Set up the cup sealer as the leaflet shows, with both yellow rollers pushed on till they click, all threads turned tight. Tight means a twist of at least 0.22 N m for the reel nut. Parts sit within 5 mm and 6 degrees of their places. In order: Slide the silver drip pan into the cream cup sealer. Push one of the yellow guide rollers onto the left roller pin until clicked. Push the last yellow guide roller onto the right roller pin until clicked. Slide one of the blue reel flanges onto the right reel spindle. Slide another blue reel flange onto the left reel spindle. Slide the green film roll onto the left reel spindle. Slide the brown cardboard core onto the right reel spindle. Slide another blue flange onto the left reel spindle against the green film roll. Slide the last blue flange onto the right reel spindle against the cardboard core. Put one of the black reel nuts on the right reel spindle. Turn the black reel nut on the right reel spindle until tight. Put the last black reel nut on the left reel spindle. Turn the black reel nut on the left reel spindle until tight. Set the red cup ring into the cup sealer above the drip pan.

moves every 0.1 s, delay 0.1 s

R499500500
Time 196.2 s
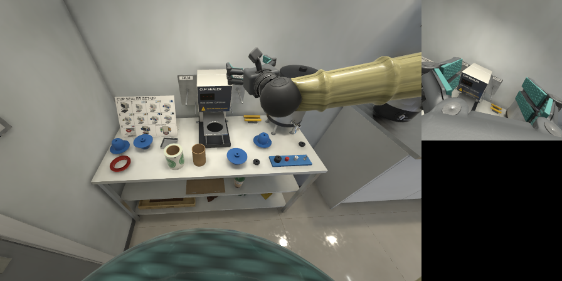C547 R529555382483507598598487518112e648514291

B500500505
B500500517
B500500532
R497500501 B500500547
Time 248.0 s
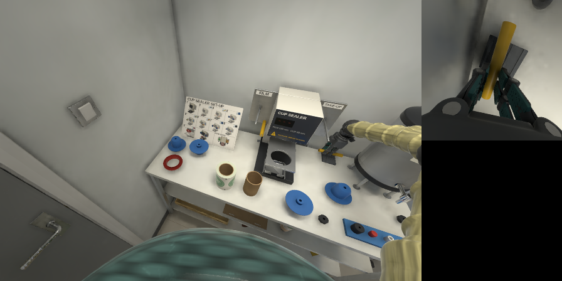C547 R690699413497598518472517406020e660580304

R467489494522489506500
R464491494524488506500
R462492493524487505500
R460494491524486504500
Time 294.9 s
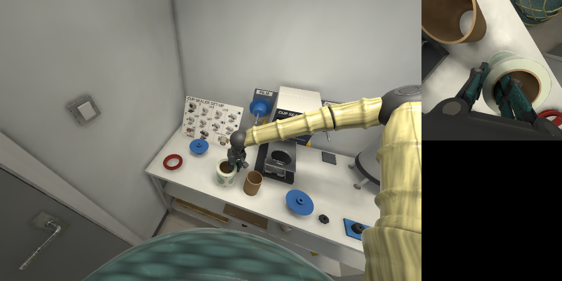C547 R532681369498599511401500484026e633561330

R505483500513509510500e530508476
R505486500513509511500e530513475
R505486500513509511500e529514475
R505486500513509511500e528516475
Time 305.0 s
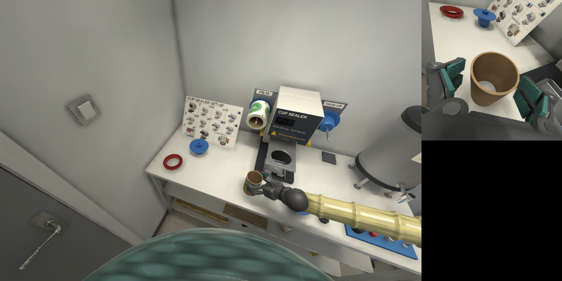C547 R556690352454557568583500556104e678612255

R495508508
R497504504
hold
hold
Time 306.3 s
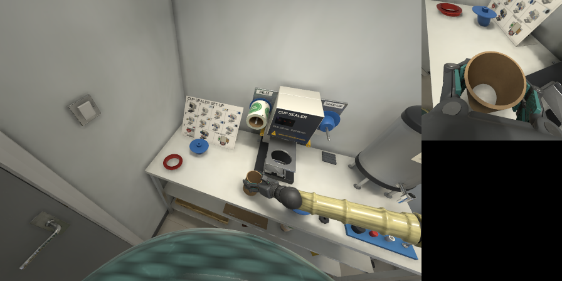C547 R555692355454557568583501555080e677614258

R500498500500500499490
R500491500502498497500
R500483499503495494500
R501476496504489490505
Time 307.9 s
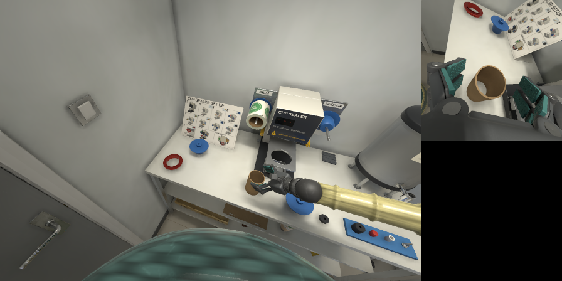C547 R561675348450560562566481572106e683597248

R505508498497511508500
R505507498497511508500
R505506497496510507500
R504505498497508506500
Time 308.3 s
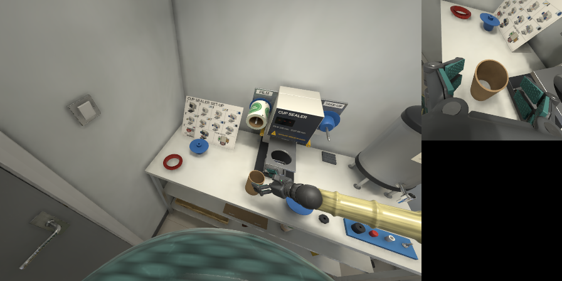C547 R564678347454558567580496559106e683599245

R502503499498506504500
hold
R499500500
hold
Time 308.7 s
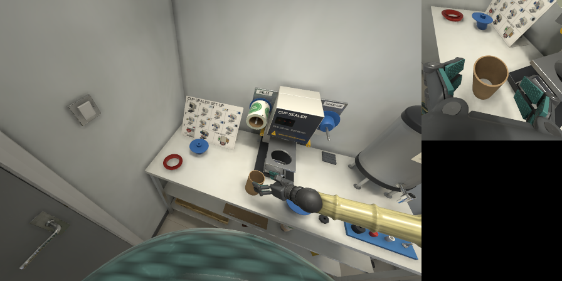C547 R565679347455558568584500555106e683600245

hold
R496506504500500500497
R493513508
R492516511
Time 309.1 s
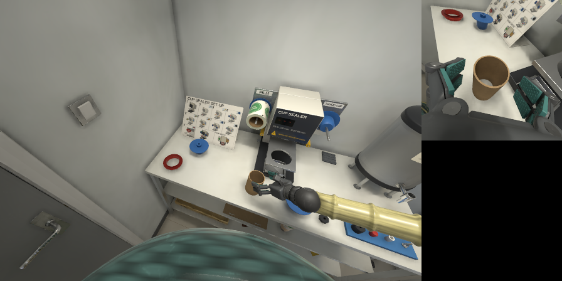C547 R563682349455558568583500555103e682603248

R491517512
R490518512
R490517511501500500491
R493513509
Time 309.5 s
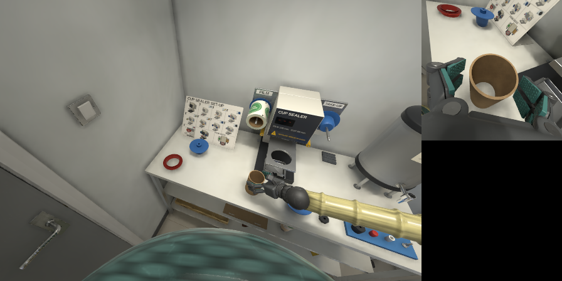C547 R559690354455557569583500555094e679610255

R495508506
R497504503
hold
hold
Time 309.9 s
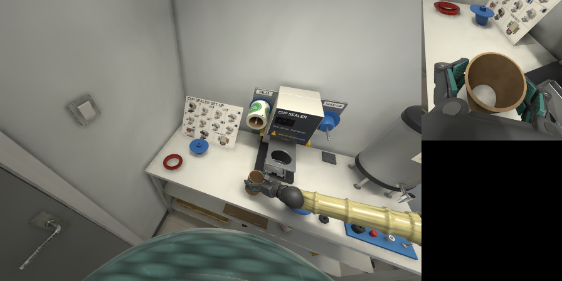C547 R558692356455557569583500555094e678612257

R500499499500500500492
hold
hold
R499500500
R499500500500500500493
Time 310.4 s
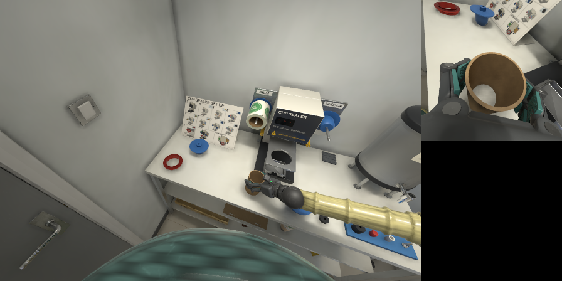C547 R558692355455557569583500555086e678612257

hold
hold
hold
R500500500500500500503
hold
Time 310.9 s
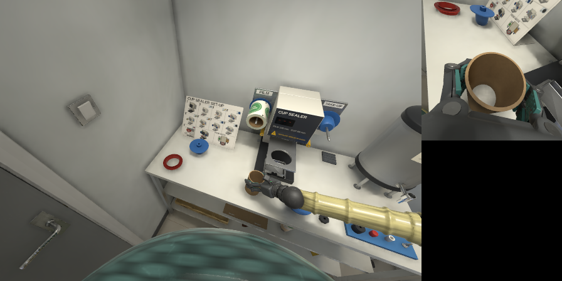C547 R558692356455557569583500555080e678612257

R499500500500500500497
hold
hold
hold
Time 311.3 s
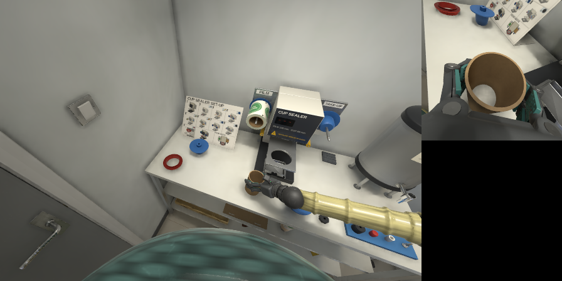C547 R558692356455557569583500555079e678612257

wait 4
R500498500
R500495500e500500498
R499493500e501498498
R499491500e501496499
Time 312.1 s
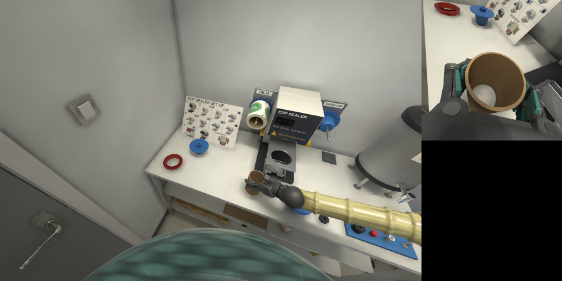C547 R558691355455557569583500555079e678611256

R500490500e501495499
R500491500e501496499
Re501498499
R499498500
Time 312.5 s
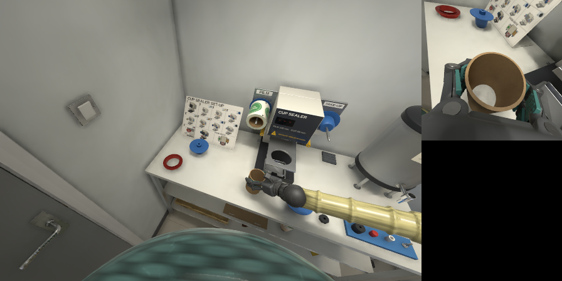C547 R558687356455557569583500555079e679610256

R499499500
hold
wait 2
R500494499501497496500
R500487498503493493500
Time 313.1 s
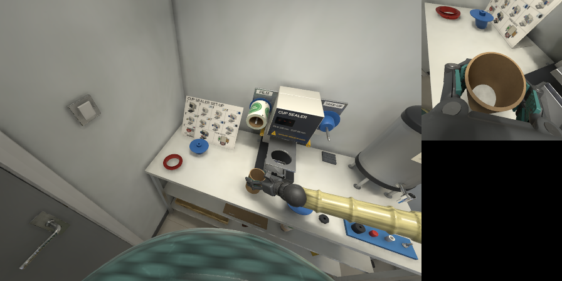C547 R558687355455557568583499556079e679609256

R502481495504490491500
R504478492504488490500
R507476489504487490500
R510476487503487490500
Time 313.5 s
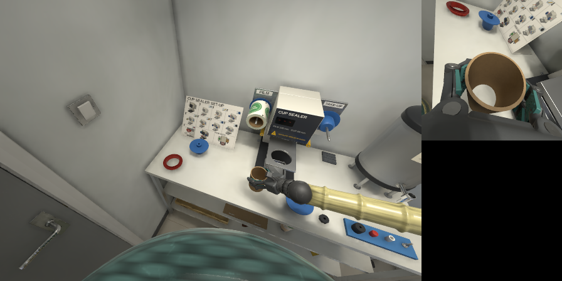C547 R559678353452559565572484568079e681599253

R513475486503487491500
R516476485503488491500
R519477485504489491500
R521477485505489492500
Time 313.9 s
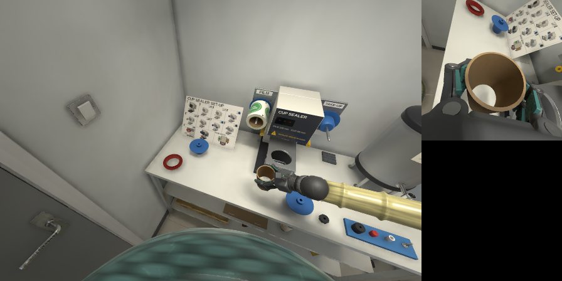C547 R566667346449563559555471578079e684588241

R523479487505490492500
R524479487506491491500
R525480488507491491500
R527481489508492491500
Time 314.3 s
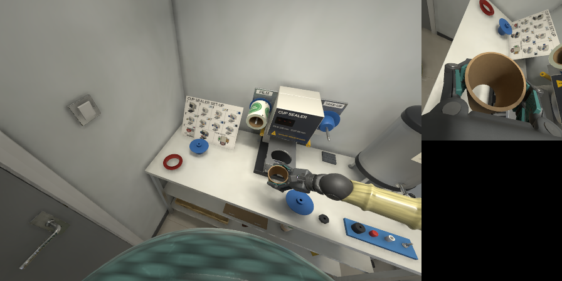C547 R577658340449565557538458582079e685583223

R529482492509492490500
R530483493509492490500e497492463
R530485495509492490500
R530486496510492489500
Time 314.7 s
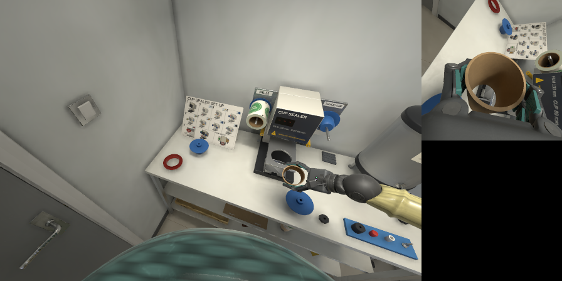C547 R590650337451564559521443579079e683580206

R530487498510493489500
R530488500510493489500
R529490503511492488500
R528491505511492488500
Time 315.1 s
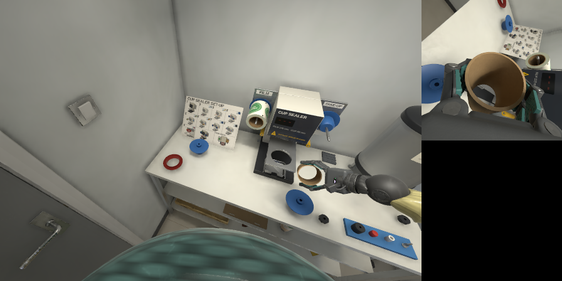C547 R603645336455562564502429570079e681579194

R527493506511493488500
R526494508511493488500e497497491
R526495510511492488500e498498496
R524497511510492488500e499500499
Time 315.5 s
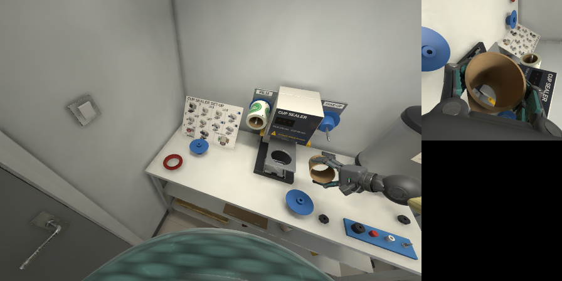C547 R615642340458559569480420556079e680578190

R522498513510493488500
R521498515510493487500
R519499517510492487500
R517500517510492487500
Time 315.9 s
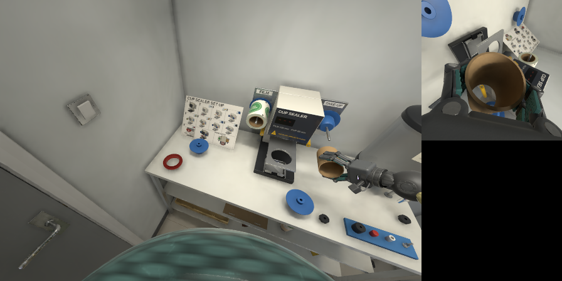C547 R625641346460556573459418540079e680579192

R513500516508493488500
R509500514506494490500
R506499511505495493500
R503500507503497496500
